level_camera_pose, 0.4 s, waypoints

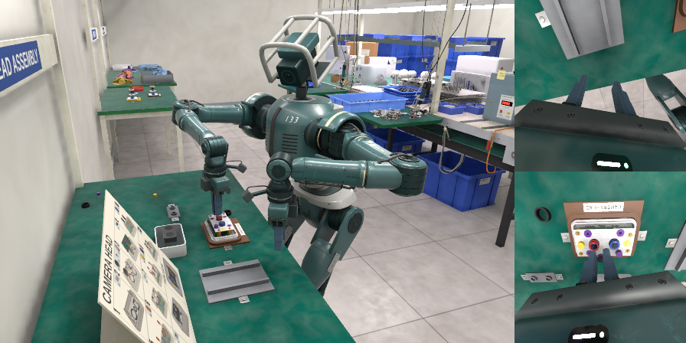R -129 550 1097, 0 100 1, 49 1 -87, 12. L 58 538 891, 1 100 -1, 18 0 98, 45. Base. Camera 1434, 0 36 93, 100 0 0
R468637524500600501549501413012 L515634473501600499518500598045 B500500500

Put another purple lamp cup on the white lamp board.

R479641518500600501558501419010 L515635473
